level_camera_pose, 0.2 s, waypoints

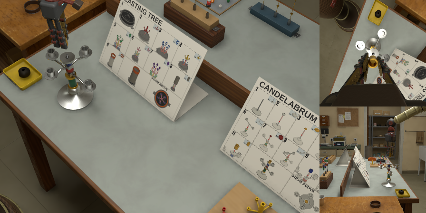R -309 1080 1135, 0 100 1, 27 -1 96, 26. Camera 1382, 1 78 62, 100 -1 0
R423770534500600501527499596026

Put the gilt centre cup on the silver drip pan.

R422770535500600501527499596013
